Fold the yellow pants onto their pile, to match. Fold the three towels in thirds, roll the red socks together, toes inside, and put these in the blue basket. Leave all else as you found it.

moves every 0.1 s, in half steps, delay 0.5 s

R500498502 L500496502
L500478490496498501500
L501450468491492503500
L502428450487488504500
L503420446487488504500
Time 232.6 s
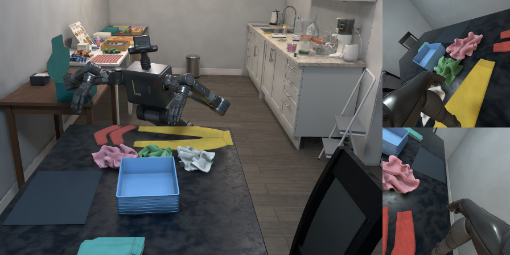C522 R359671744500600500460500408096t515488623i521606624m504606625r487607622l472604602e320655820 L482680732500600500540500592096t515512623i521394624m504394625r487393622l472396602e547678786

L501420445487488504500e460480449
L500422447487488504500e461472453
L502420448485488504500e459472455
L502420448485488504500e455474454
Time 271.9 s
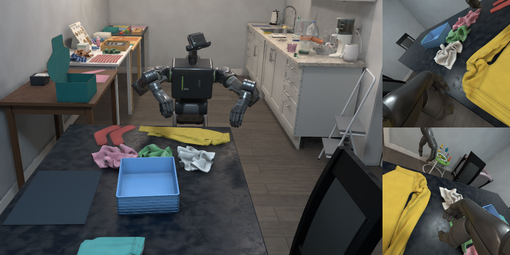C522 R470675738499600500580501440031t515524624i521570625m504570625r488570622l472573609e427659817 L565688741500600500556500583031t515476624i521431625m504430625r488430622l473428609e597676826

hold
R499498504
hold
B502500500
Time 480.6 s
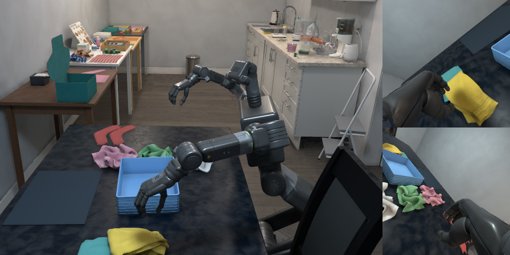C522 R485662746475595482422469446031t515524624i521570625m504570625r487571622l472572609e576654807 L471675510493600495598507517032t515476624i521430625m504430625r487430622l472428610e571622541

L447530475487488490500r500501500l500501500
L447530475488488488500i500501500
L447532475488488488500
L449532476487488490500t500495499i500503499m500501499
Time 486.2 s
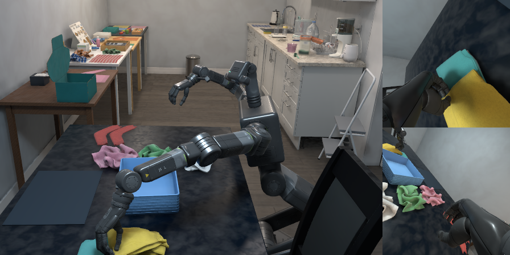C522 R485662746475595482422469446031t515524624i521570625m504570625r487571622l472572609e576655807 L443703494531591473589482542004t515458621i520440624m504438624r487440622l472438610e515644558

Li500507498r500501500
Lt502493498m500502499r500502500l500501500
hold
Li500507498
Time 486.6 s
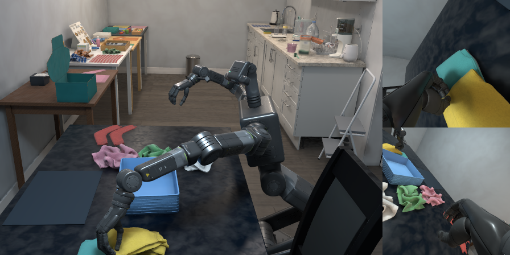C522 R485662746475595482422469446031t515524624i521570625m504570625r487571622l472572609e576655807 L444703495531591473589482542002t515457621i520440624m504440624r487442622l472439610e516642558

Lt502493498m500502500l501501500
hold
Lt502492497i499508497r500501500l500501500
Lm500502499l500501500
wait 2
L502498500
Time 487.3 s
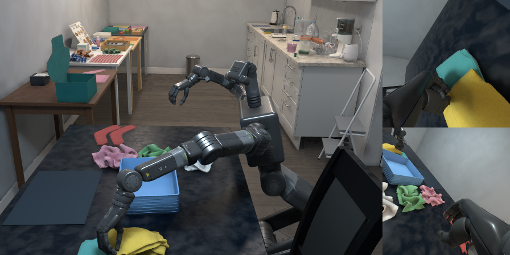C522 R485662746475595482422469446031t515524624i521570625m504570625r487571622l472572609e576655807 L444703495531591473589482542000t515456621i521441625m504441624r487444622l472441610e516642558

L498492500
L494484499
L492480497500498500500i500508498
L492480499500498502500
L486484498497502508500
L480488497494506513500t502491497m500502500r500501500l500501500
L479494495492508515500i499508497
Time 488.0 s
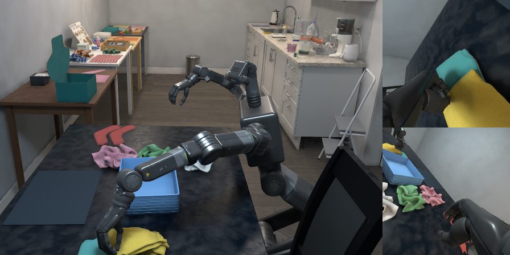C522 R485662746475595482422469446031t515524624i521570625m504570625r487571622l472572609e576655807 L444703495531591474589482542000t515456621i521441625m504442624r487445622l473443610e516642558

L479496495489510516500
L477496494489510516500i499509497m500502499r500501500l500501500
L477494494491510517500t502490496i500509497
L477496494491508517500
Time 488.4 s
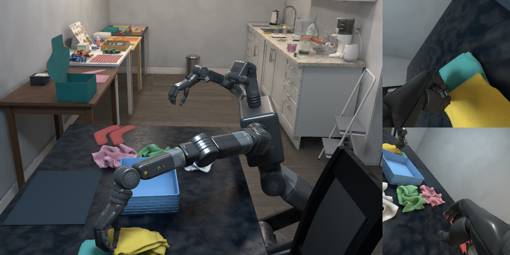C522 R485662746475595482422469446031t515524624i521570625m504570625r487571622l472572609e576655807 L441700494529592473589484542000t515456622i521442625m504443624r487445622l473443610e513645559

L479498495492508515500
L486496498494506511500
hold
hold
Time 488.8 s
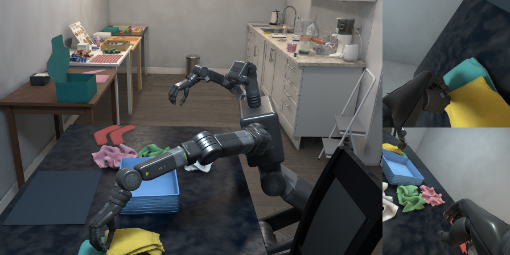C522 R485662746475595482422469446031t515524624i521570625m504570625r487571622l472572609e576654807 L436699492518592465593496537000t515456622i521442625m504444624r487446622l472444610e516642558

hold
hold
hold
hold
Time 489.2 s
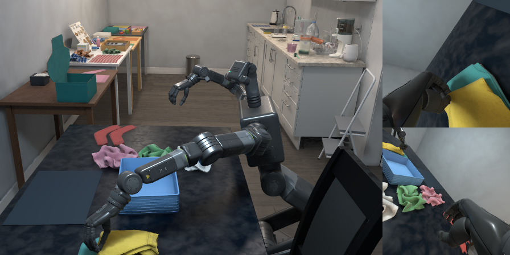C522 R485662746475595482422469446031t515524624i521570625m504570625r487571622l472572609e576655807 L431699491507591460594507532000t515456622i521442625m504445623r487446622l472444610e517642557

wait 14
L494496501497500506500
L486496500494502511500
L480498499494502513500
L480498499494504513500
L480498499493504515500
L480498499493504515500
L480500499493502515500
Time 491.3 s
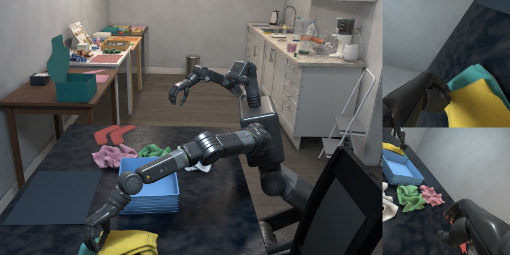C522 R485662746475595482422469446031t515524624i521570625m504570625r487571622l472572609e576655807 L430699491505591459594509532000t515456622i521442625m504445623r487446622l472444610e517642557

L480498499494502513500
L480502501494502509500
L484510499
L490516496500498500500e475542518
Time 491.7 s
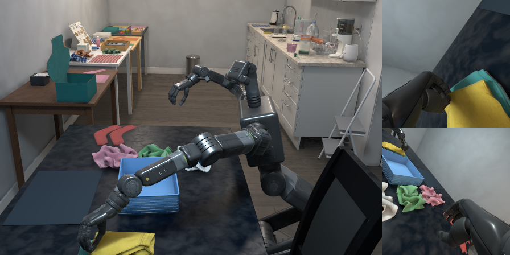C522 R485662746475595482422469446031t515524624i521570625m504570625r487571622l472572609e576655807 L425699491496589455594519529000t515456622i521442625m504445623r487446622l472444610e516643557

L492512497e470540525
L487500504500502502500e469530527
L489496506e483520517
hold
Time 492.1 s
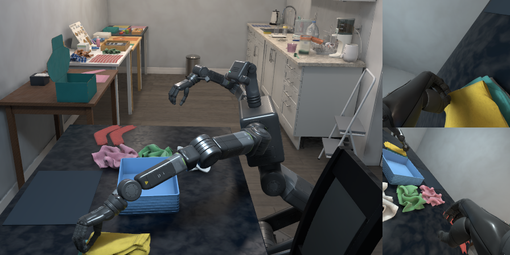C522 R485662746475595482422469446031t515524624i521570625m504570625r487571622l472572609e576654807 L421699490488587452592528527000t515456622i521442625m504445623r487446622l472444610e515646558

hold
hold
hold
hold
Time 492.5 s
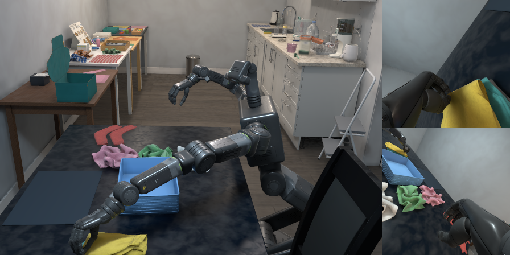C522 R485662746475595482422469446031t515524624i521570625m504570625r487571622l472572609e576654807 L418702489488587452592528527000t515456622i521442625m504445623r487446622l472444610e510653562

hold
hold
hold
hold
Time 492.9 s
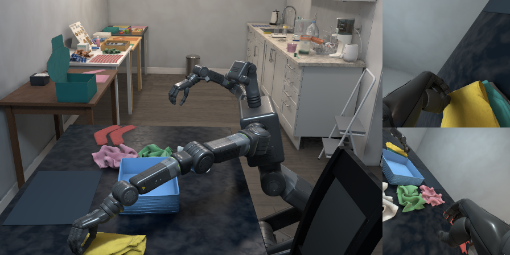C522 R485662746475595482422469446031t515524624i521570625m504570625r487571622l472572609e576655807 L417702490487587452592529526000t515456622i521442625m504445623r487446622l472444610e509654563

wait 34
L502498500499500504500
L498496500499500506500t502492497i499508497m500501500
L498496500499500508500t501496499i499506498m500500501r500499500l500499500
L498496500498500510500t501505501i499501499m500497501r500495500l500495500
L500496500496500510500t500511502i500497500m500494501r500492500l500492500
L500494500496500510500t501511502i500498500m500496501r500494500l500494500
L500496500498500510500t500514502i500494501m500494501r500493500l500494500
L500494500498500510500i500497501m500497501r500497500
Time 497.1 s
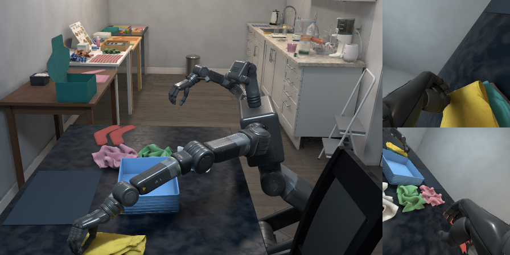C522 R485662746475595482422469446031t515524624i521570625m504570625r487571622l472572609e576655807 L417701490485586452591531526000t515456622i521442625m504445624r487446622l472444610e509653562

L500486500t501511501i500497500m500497500r500497500l500497500
L502476500t501510501i500498500m500498500r500498500l500498500e505490495
L502468500e507488493
L508464501i500498500m500498500r500498500l500498500e509474493
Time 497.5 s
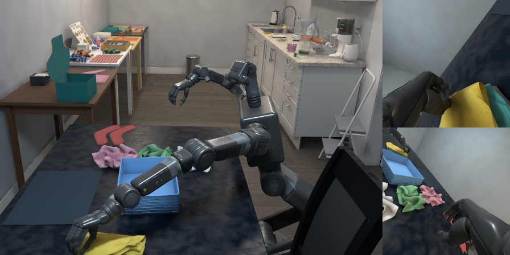C522 R485662746475595482422469446031t515524624i521570625m504570625r487571622l472572609e576655807 L416701489479584450589537525010t515464623i521440625m504440625r487439622l472437610e510651562

L527464510507502497500t500497500e522442489
Re498498502 L550464518511502494500i500498500m500498500r500498500l500498500e544414481
L566464521515504492500t499496500i500499500m500499500e559412473
L567468523515504492500i500499500m500499500e565426472
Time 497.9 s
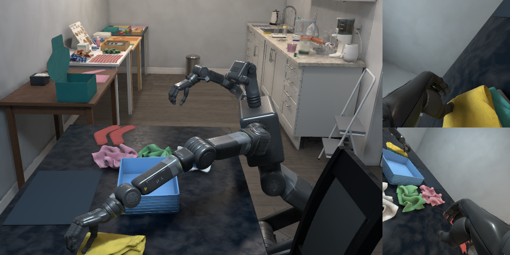C522 R485662746475595482422469446031t515524624i521570625m504570625r487571622l472572609e576655807 L415698489476583449588540525025t516475624i521436625m504436625r487435622l472434610e511649562

L565468523516506490500l500499500e567440472
L565468523516506490500t500501500i500499500m500499500r500499500l500498500e571450473
L565468523516506490500i500499500
L567468521516504490500i500498500m500498500r500498500
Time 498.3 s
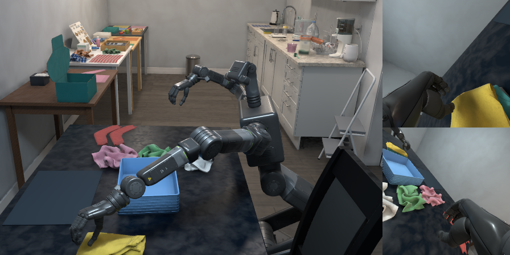C522 R485662746475595482422469446031t515524624i521570625m504570625r487571622l472572609e576654807 L422692491478586454589537526026t516474625i521434625m504434625r487433622l472432610e516638559

L566466521516504490500
L566468521515504492500t500501500i500498500m500498500l500499500
L566468521513506492500
L566468521514504490500t500502500i500499500m500499500r500499500l500498500
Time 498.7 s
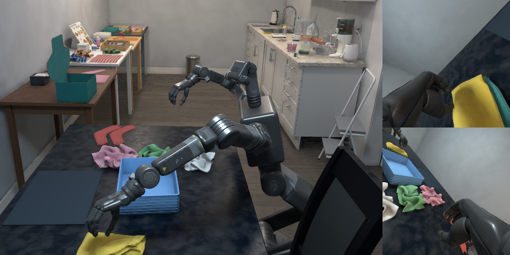C522 R485662746475595482422469446031t515524624i521570625m504570625r487571622l472572609e576654807 L435686496482592464592529526026t515474625i521433625m504433625r487432622l472430610e529624554

L566466521516504490500e560484492
L562470520516504490500
L540480515
hold
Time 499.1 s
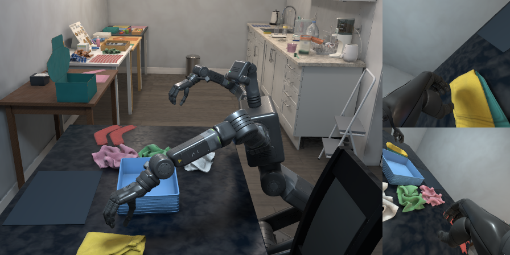C522 R485662746475595482422469446031t515524624i521570625m504570625r487571622l472572609e576655807 L448681500486596474594521526029t515475625i521431625m504431625r487431622l472429610e544618549

hold
hold
L502496500
B498498500
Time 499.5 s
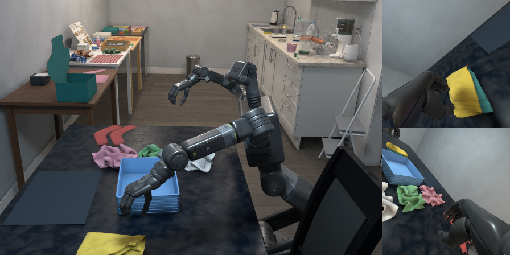C522 R485662746475595482422469446031t515524624i521570625m504570625r487571622l472572609e575655807 L460675505491598484596513525031t515476625i521431625m504430625r487430622l472428610e557615547

B493493501
B485485503
B476477505
B469470506
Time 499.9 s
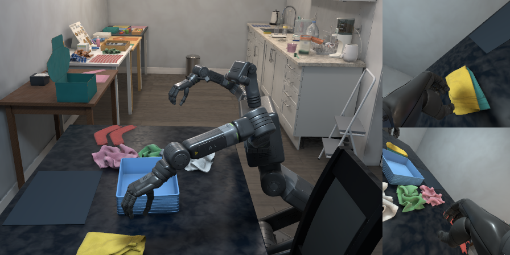C522 R485662746475595482422469446031t515524624i521570625m504570625r487571622l472572609e575655807 L461675505492598485596512525031t515476625i521431625m504430625r487430622l472428610e559614547

B462464507
B457458508
B453455508
B451452509
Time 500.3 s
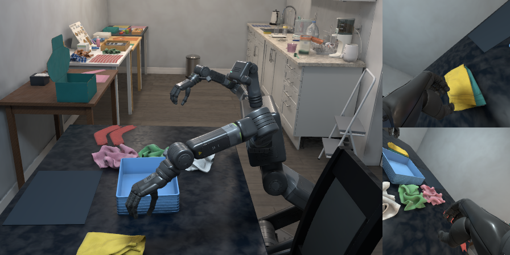C522 R488662748475595482422470445031t515524624i521570625m504570625r487571622l472572609e578655810 L466676507492599485596512525031t515476625i521430625m504430625r487430622l472428610e562614550

B451452509
B451451509
B452453509
B456457508
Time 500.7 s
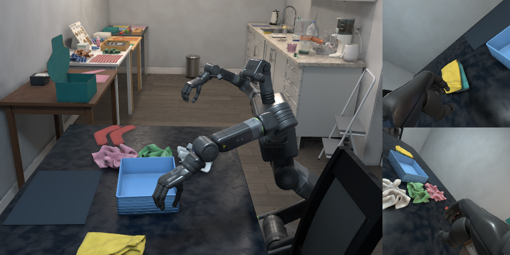C522 R505662761475595482423469444031t515524624i521570625m504570625r487571622l472572609e592655822 L487675519492598485595512527031t515476625i521430625m504430625r487430622l472428610e581614562

B459461508
B465466507
B472472506
B480480503
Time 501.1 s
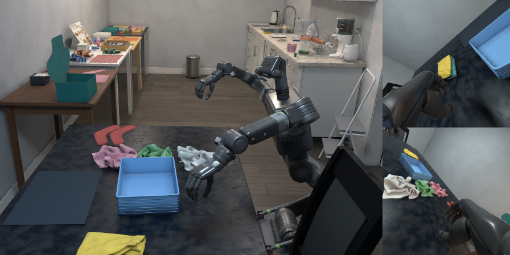C522 R525662777476595481425469442031t515524624i521570625m504570625r487571622l472572609e610655840 L513675535492598484595512530031t515476625i521430625m504430625r487430622l472428610e605614580

B487488502
hold
hold
hold
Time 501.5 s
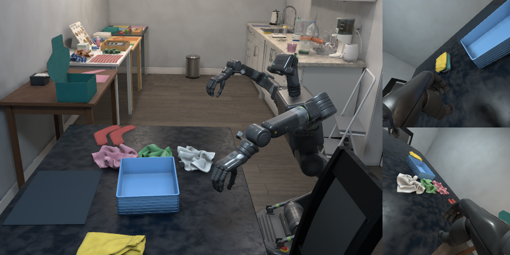C522 R540661790476595480426469440031t515524624i521570625m504570625r487571622l472572609e624655855 L534674547492598484594512532031t515476625i521430625m504430625r487430622l472428610e626614595

hold
hold
hold
hold
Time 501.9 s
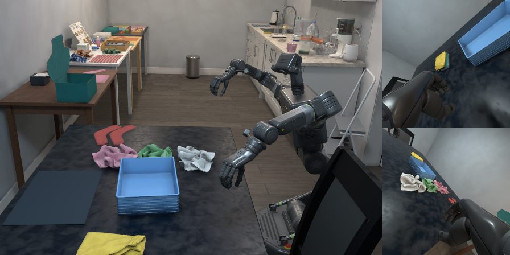C522 R544662793476595480426469440031t515524624i521570625m504570625r487571622l472572609e629655861 L540674551493598484594512532031t515476625i521430625m504430625r487430622l472428610e633614600

hold
hold
hold
L506500503504498501500
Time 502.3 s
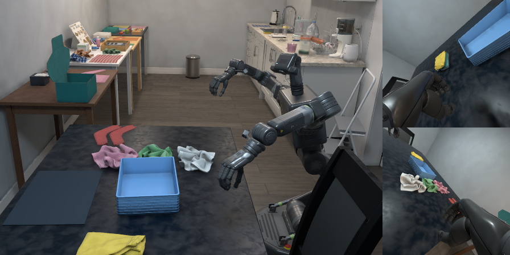C522 R544662793476595480426469440031t515524624i521570625m504570625r487571622l472572609e629655861 L539675550493598484594512532031t515476625i521430625m504430625r487430622l472428610e633614600

L509506508510494502500
L512514512515492505500e516516488
L514520516521488505500e523526481
L515526523527486506500e526534478
L514530529534484505500e526536478
L510536538539482506500e526544476
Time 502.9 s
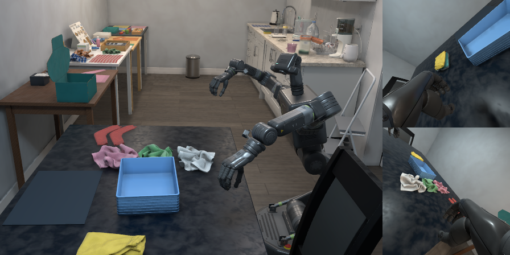C522 R544662793476595480426469440031t515524624i521570625m504570625r487571622l472572609e629655861 L539675551493599485594512533031t515476625i521430625m504430625r487430622l472428610e633614600

L506538550544480505500e527552474
L500538561548478504500e523560473
L492536572550478504500e518566475
L482532584552480502500e512570478
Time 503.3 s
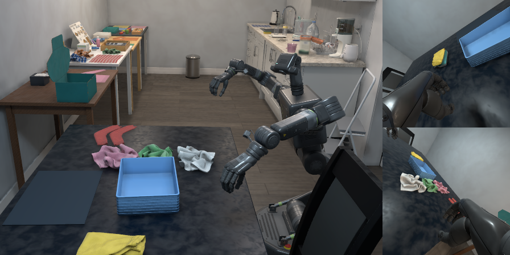C522 R544662793476595480426469440031t515524624i521570625m504570625r487571622l472572609e629655861 L541679554490599498591510541031t515476625i521430625m504430625r487430622l472428610e637618597

L474526599555482501500e502580478
L466514608555484499500e491584480
L462508623551490498500e480586485
R505496497 L507502497500500498500
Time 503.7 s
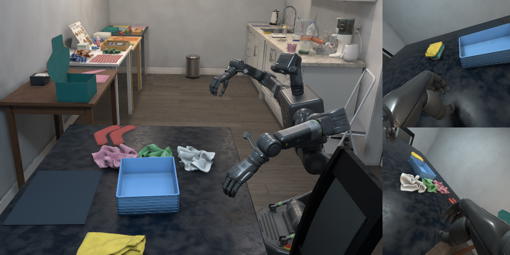C522 R544662793476595480426469440031t515524624i521570625m504570625r487571622l472572609e629655861 L542687565485595526584498555031t515476625i521430625m504430625r487430622l472428610e642629592

hold
R502498498
hold
hold
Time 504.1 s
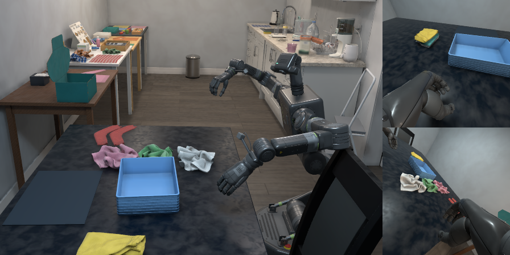C522 R544662793476595480426469440031t515524624i521570625m504570625r487571622l472572609e629655861 L538691581479583552577482561031t515476625i521430625m504430625r487430622l472428610e644641588

hold
Le497478506
Le492458511
Le487444516
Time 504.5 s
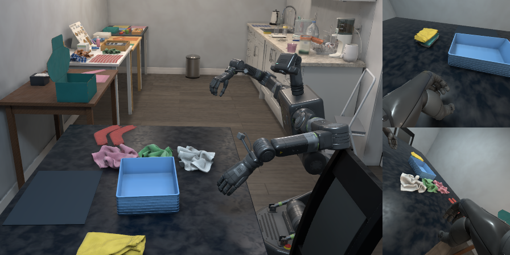C522 R544662793476595480426469440031t515524624i521570625m504570625r487571622l472572609e629655861 L538692581480583552577481561031t515476625i521430625m504430625r487430622l472428610e644641588

Le485450516
Le483450517
Le481452519
Le478452521
Le478460521
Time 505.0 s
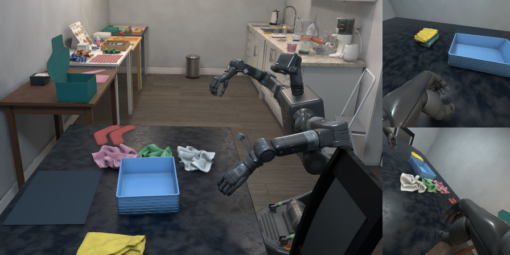C522 R544662792476595480426469440031t515524624i521570625m504570625r487571622l472572609e629655861 L538692581480583552577481561031t515476625i521430625m504430625r487430622l472428610e643637589

hold
hold
hold
hold
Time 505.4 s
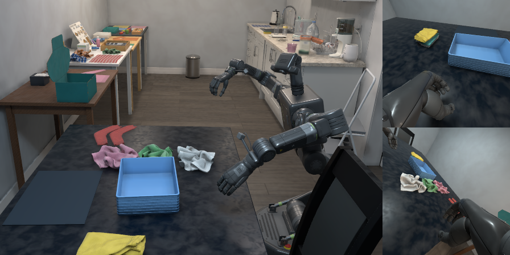C522 R544661792476595480426469440031t515524624i521570625m504570625r487571622l472572609e629654861 L538692581480583552577481561031t515476625i521430625m504430625r487430622l472428610e640627593

hold
hold
B502492501
B506478503
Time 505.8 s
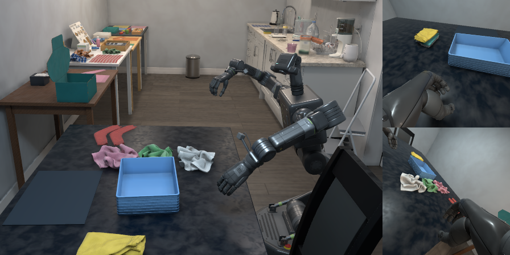C522 R544662793476595480426469440031t515524624i521570625m504570625r487571622l472572609e629655861 L538692581480583552577481561031t515476625i521430625m504430625r487430622l472428610e637622595

B510462505
B513452506
B514448506
B513450507
B510461506
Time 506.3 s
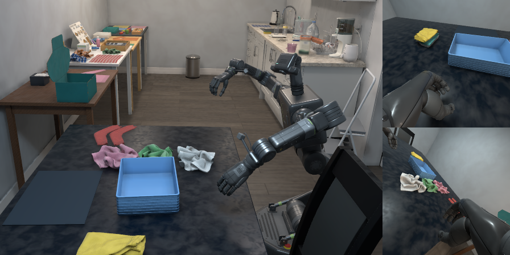C522 R544661793476595481427469439031t515524624i521570625m504570625r487571622l472572609e629655861 L538692581479583552577481561031t515476625i521430625m504430625r487430622l472428610e637622596

B506476503
hold
hold
hold
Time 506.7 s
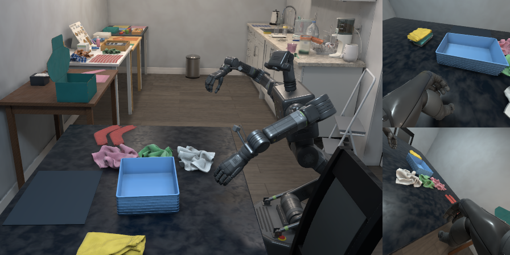C522 R537662813477595480427469439031t515524624i521570625m504570625r487571622l472572609e622655879 L535691601479583551576481562031t515476625i521430625m504430625r487430622l472428610e634621614

hold
hold
hold
hold
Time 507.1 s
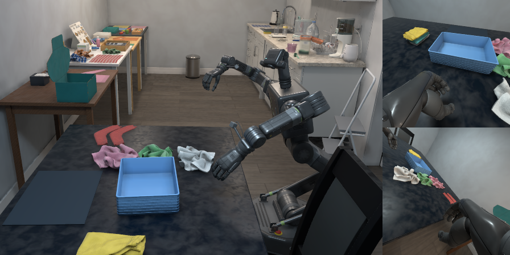C522 R534662820477595479428469438031t515524624i521570625m504570625r487571622l472572609e617655890 L534691608478583551575481563031t515476625i521430625m504430625r487430622l472428610e633622625

hold
R491502468502496498500 L505482529488504502500e512474514
R478508436507490497500i500499500m500499500r500499500 L507468558475508504500t500499500l500501500e520446530
R471512416509488497500 L508456576467510505500e514420549
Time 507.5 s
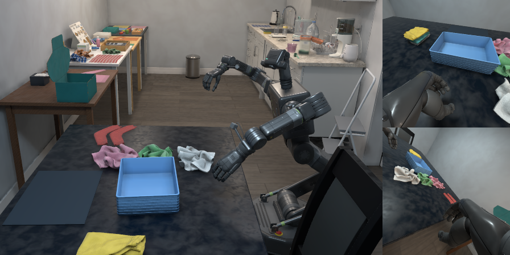C522 R534662819477595480428469438031t515524624i521570625m504570625r487571622l472572609e618655889 L534692607478583551575481563031t515476625i521430625m504430625r487430622l472428610e633622625

R469512416507488497500t500501500i500500501l500499500 L508460576467510505500e504414561
R471512418507488497500i500499500 L510460577467512505500e496414572
R472512421507488497500i500499500 L510460575469512505500e491418580
R478508434506490499500 L508466560473510504500e488430575
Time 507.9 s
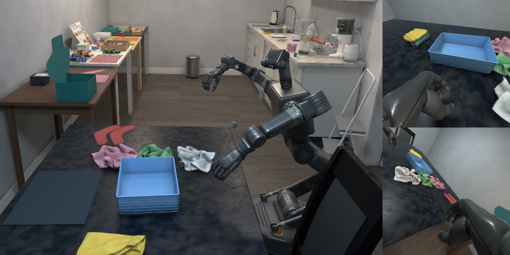C522 R533662815478595480429470436031t515524624i521570625m504570625r487571622l472572609e616654889 L535690611478585548576485563031t515476625i521430625m504430625r487430622l472428610e633620625

R486504449504492501500 L507476546479506503500e488450559
R488504460502494500500i500501500 L508482540486506502500e500472536
R488504460502494498500 L507484542488506502500e514490512
R484510459503492496500 L503494555488508498500e515506492
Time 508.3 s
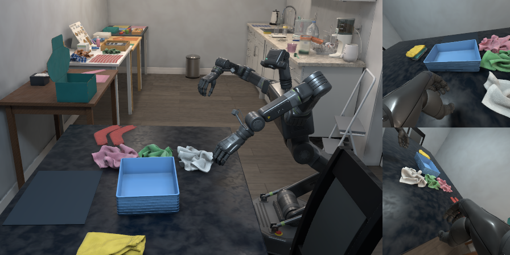C522 R527665799482597484434476429030t515525624i521569626m504569625r488570622l472572609e598651883 L536683625478594528581502558030t515475625i521430625m504430625r487430622l472428610e635603637

R479514456505488497500 L496504574490510496500e511520471
R476520458504486499500 L494514588493512493500e499534457
R476518458502486498500 L495514592493512493500e490542450
R478520458503486496500 L497516595493514491500e476546449
